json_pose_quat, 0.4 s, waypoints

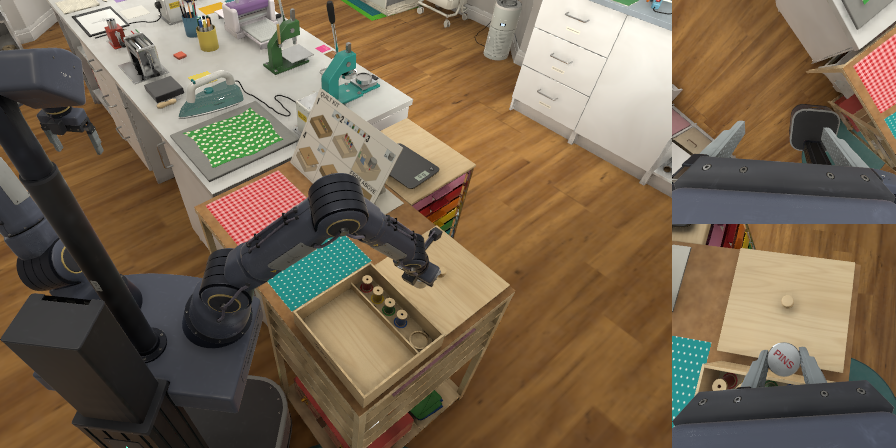R 285 -626 123, 37 -22 -90, -52 -86 0, 42. L 460 354 329, 0 0 -100, 0 -100 0, 110. Base. Camera -479 -494 1156, 66 9 -74, 12 -99 0
{"right": {"position": [0.285, -0.626, 0.123], "rotation": [0.060, 0.940, -0.261, 0.212], "gripper": 0.042}, "left": {"position": [0.460, 0.354, 0.329], "rotation": [0.001, 1.000, 0.000, -0.001], "gripper": 0.110}, "base": [0.000, 0.000, 0.000]}

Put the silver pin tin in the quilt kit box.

{"right": {"position": [0.185, -0.633, 0.116], "rotation": [0.077, 0.915, -0.338, 0.206], "gripper": 0.032}, "left": {"position": [0.460, 0.353, 0.329], "rotation": [0.000, 1.000, 0.000, -0.001]}, "base": [0.000, 0.000, -0.001]}
